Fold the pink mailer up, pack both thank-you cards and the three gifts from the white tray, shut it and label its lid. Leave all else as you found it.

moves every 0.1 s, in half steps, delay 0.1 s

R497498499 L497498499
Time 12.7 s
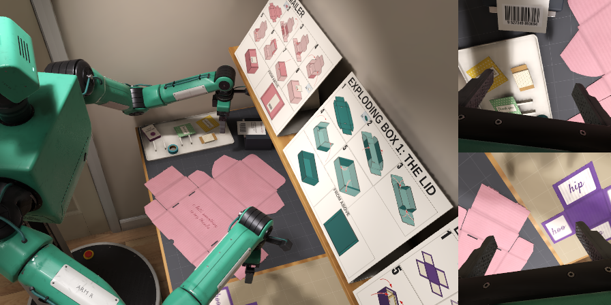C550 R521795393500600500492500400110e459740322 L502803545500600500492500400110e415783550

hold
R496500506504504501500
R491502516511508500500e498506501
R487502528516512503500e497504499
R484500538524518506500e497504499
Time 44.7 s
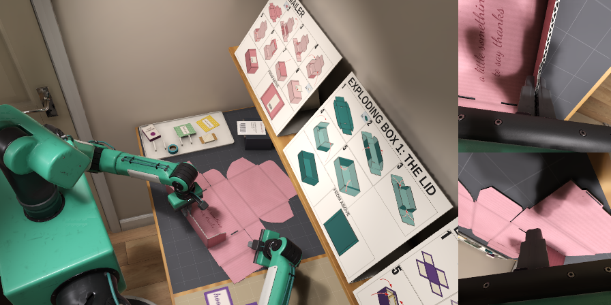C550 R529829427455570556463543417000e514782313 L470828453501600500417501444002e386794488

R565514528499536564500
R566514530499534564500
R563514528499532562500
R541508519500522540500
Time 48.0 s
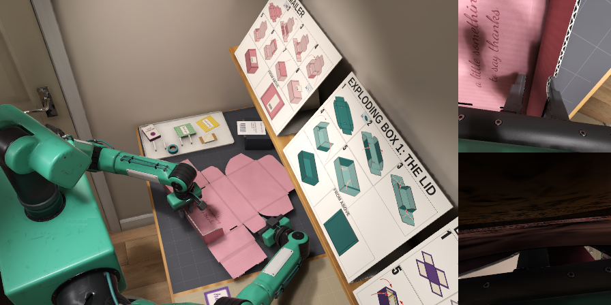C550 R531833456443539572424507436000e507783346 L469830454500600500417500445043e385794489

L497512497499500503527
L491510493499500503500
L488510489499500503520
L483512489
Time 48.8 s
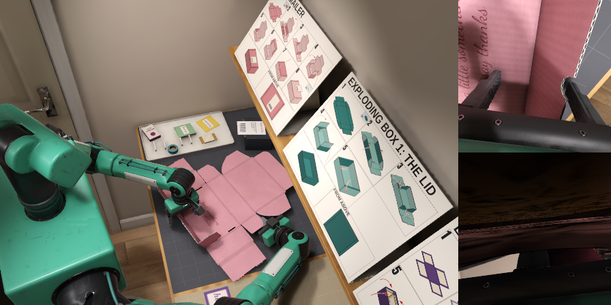C550 R531834456443539572424507436000e507783346 L466835452498600498417498445090e382795488

L497528497
L497526497
hold
hold
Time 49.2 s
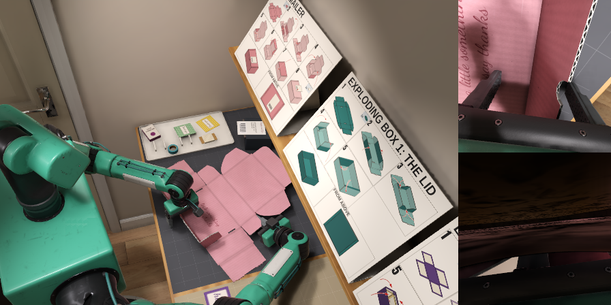C550 R530834455443539572424507436000e507783346 L466836452501600500417501444089e381795488

R487496507501504502500
R475494513501508502500
R465484510506504498500
R457472505510494492500
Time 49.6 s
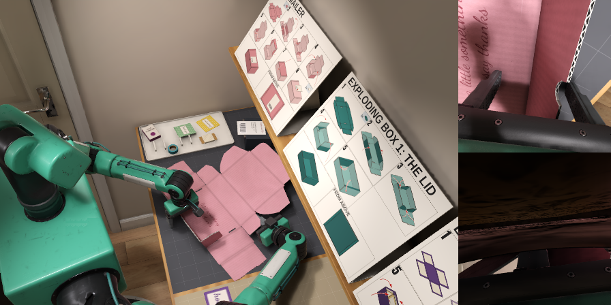C550 R529833456446539575421508439000e506785342 L466836452501600500417501444089e381795488

R456466496516478479500
R456464495521462469500 L495520493494504508500
R459470493525452463500
R466478493527450463500
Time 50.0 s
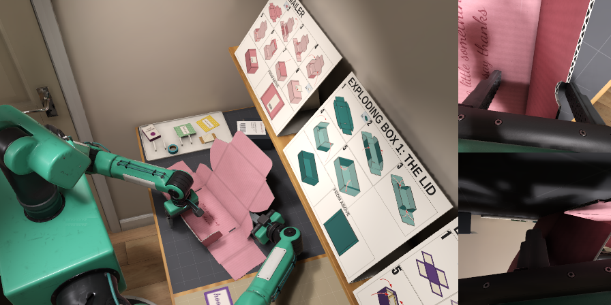C550 R522826455438540567440531426000e507785340 L466837452501600501417501444090e381795488

R472484493528450460500
R473488490528450460500
R471488491528450460500e514478521
R471492491529450462500e512478517
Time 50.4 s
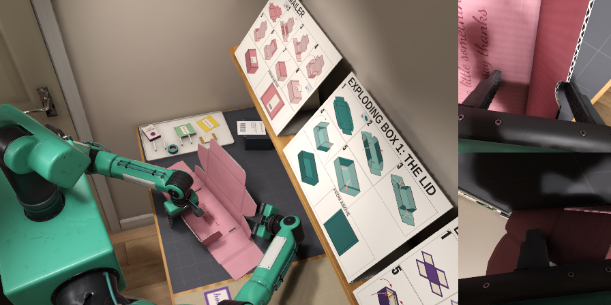C550 R517824454430548553481559421000e509781345 L466837452501600501417501444090e381795488

R471494491531450461500
R471498491531452461500
R468500492531452461500
R466504495532450463500
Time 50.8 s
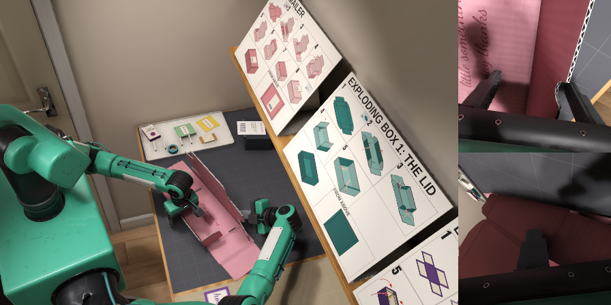C550 R512823452429558540524574437000e511778346 L466836452501600501417501444090e381795488

R461510497530450464500
R456518496527452463500
R451528494520458467500
R457532492512468474500
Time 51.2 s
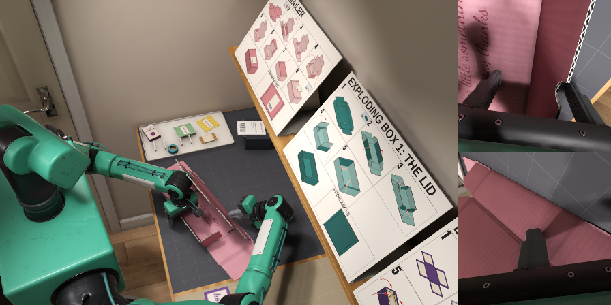C550 R506824451434569530560572466000e512778347 L466837452501600501417501444090e381795488

R457536492504480482500
R460538495498488488500
R464534496e492508503
R472526499497498503500
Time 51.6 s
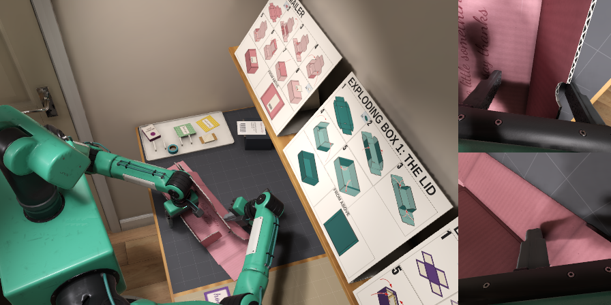C550 R503827450440576524571565473000e512777347 L466836452500600501417501444089e381795488

R491506505499508515500
R512486511497522527500
R527478511487538536500
R535482509476548540500
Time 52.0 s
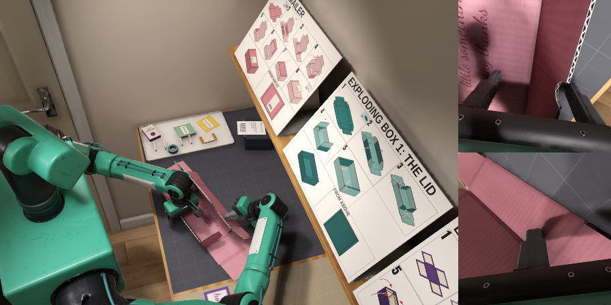C550 R506824452432567530555574462000e512778348 L466837452501600500417501444090e381795487

R535490502468552541500
R532496501466554542500
R528502501466554542500
R528504501466552542500
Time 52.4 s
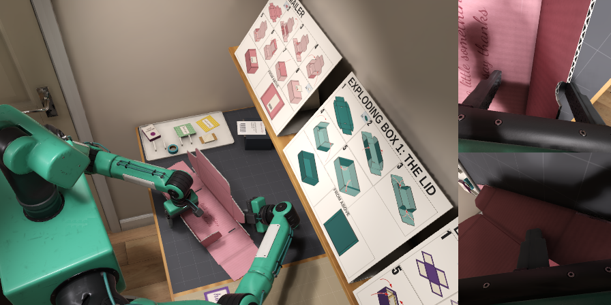C550 R513823453428554543512571431000e510779347 L466836452501600500417501444090e381795488

R528506501466550542500e497508491
R530510502466550542500e498508488
R530516500467550544500e495512487
R534518499467550544500
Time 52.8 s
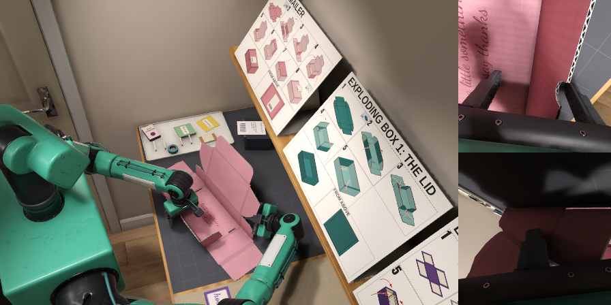C550 R519825453431544557465549420000e509782344 L466836452501600500417501444090e381795488

R538516493469550543500
R545514484469550543500
R555512470469552545500
R562506461472548542500
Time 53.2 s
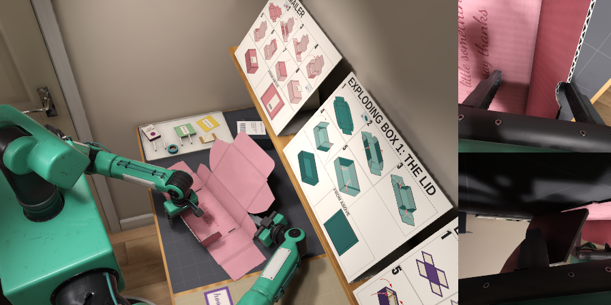C550 R528828451441539571428514432000e508785337 L466836452501600500417501444089e381795488

R542504470484530527500
R517500488495512510500
hold
hold
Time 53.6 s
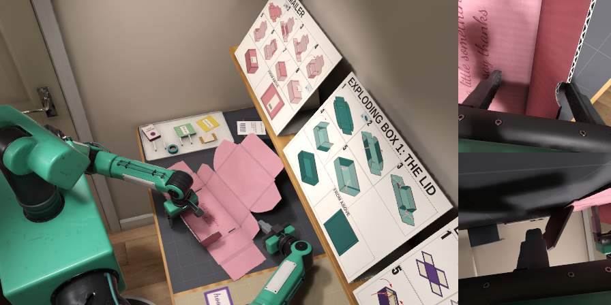C550 R534828447447537576418500443000e508786332 L466836452500600500417501444090e381795488

R489498500500498500525
R480496499500498500540
R475494496500498500540
R472494493500498500540
